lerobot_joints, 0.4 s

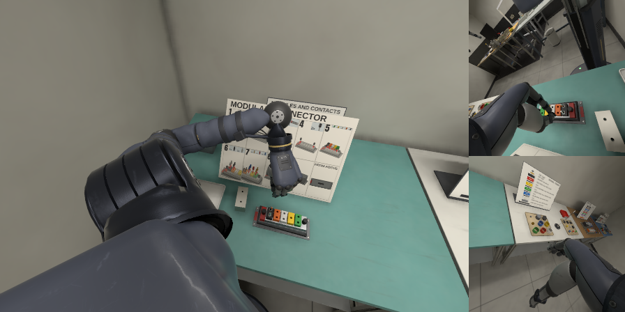R joints 19 123 -17 133 93 -43 42, 408 -364 337, 0 0 -100, 100 0 0, 96, tips 15 -12 123, 21 106 124, 4 106 125, -13 107 122, -28 104 102. L joints 11 55 -10 119 95 -97 -71, 350 264 141, 3 1 -100, 32 95 1, 0, tips 15 -37 124, 17 -54 125, 6 -45 63, -10 -42 56, -22 -42 50. Torso joints 737. Base. Head 59 49. Camera 91 67 646, 34 56 -75, 85 -52 0
{"right_j1.pos": 19.3, "right_j2.pos": 123.3, "right_j3.pos": -16.6, "right_j4.pos": 132.6, "right_j5.pos": 92.8, "right_j6.pos": -42.5, "right_j7.pos": 41.7, "right_grip.pos": 100, "right_thumb_x.pos": 14.9, "right_thumb_y.pos": -12.0, "right_thumb_z.pos": 123.1, "right_index_x.pos": 21.1, "right_index_y.pos": 105.6, "right_index_z.pos": 124.2, "right_middle_x.pos": 3.9, "right_middle_y.pos": 106.2, "right_middle_z.pos": 125.3, "right_ring_x.pos": -12.5, "right_ring_y.pos": 106.7, "right_ring_z.pos": 121.6, "right_little_x.pos": -28.2, "right_little_y.pos": 104.4, "right_little_z.pos": 102.2, "left_j1.pos": 10.9, "left_j2.pos": 54.7, "left_j3.pos": -10.2, "left_j4.pos": 118.6, "left_j5.pos": 95.1, "left_j6.pos": -96.8, "left_j7.pos": -70.9, "left_grip.pos": 0, "left_thumb_x.pos": 15.2, "left_thumb_y.pos": -37.3, "left_thumb_z.pos": 123.9, "left_index_x.pos": 16.5, "left_index_y.pos": -53.9, "left_index_z.pos": 125.4, "left_middle_x.pos": 6.2, "left_middle_y.pos": -44.7, "left_middle_z.pos": 63.2, "left_ring_x.pos": -10.5, "left_ring_y.pos": -42.2, "left_ring_z.pos": 55.9, "left_little_x.pos": -22.2, "left_little_y.pos": -42.1, "left_little_z.pos": 50.5, "t1.pos": 737.5, "forward.pos": 0.0, "left.pos": 0.0, "turn_left.pos": 0.0, "pan.pos": 58.7, "tilt.pos": 48.8}

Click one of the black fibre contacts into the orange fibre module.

{"right_j1.pos": 19.2, "right_j2.pos": 123.3, "right_j3.pos": -16.5, "right_j4.pos": 132.5, "right_j5.pos": 92.9, "right_j6.pos": -42.5, "right_j7.pos": 41.7, "right_grip.pos": 100, "right_thumb_x.pos": 14.9, "right_thumb_y.pos": -11.9, "right_thumb_z.pos": 123.1, "right_index_x.pos": 21.1, "right_index_y.pos": 105.6, "right_index_z.pos": 124.3, "right_middle_x.pos": 3.9, "right_middle_y.pos": 106.2, "right_middle_z.pos": 125.3, "right_ring_x.pos": -12.6, "right_ring_y.pos": 106.7, "right_ring_z.pos": 121.6, "right_little_x.pos": -28.2, "right_little_y.pos": 104.3, "right_little_z.pos": 102.2, "left_j1.pos": 14.7, "left_j2.pos": 47.7, "left_j3.pos": -21.6, "left_j4.pos": 114.4, "left_j5.pos": 89.7, "left_j6.pos": -98.9, "left_j7.pos": -79.1, "left_grip.pos": 1, "left_thumb_x.pos": 16.3, "left_thumb_y.pos": -47.7, "left_thumb_z.pos": 120.7, "left_index_x.pos": 18.3, "left_index_y.pos": -42.8, "left_index_z.pos": 121.3, "left_middle_x.pos": 6.1, "left_middle_y.pos": -44.6, "left_middle_z.pos": 63.6, "left_ring_x.pos": -10.7, "left_ring_y.pos": -42.4, "left_ring_z.pos": 55.8, "left_little_x.pos": -21.8, "left_little_y.pos": -42.1, "left_little_z.pos": 50.3, "t1.pos": 737.7, "forward.pos": 0.2, "left.pos": 0.1, "turn_left.pos": 0.0, "pan.pos": 58.7, "tilt.pos": 48.8}
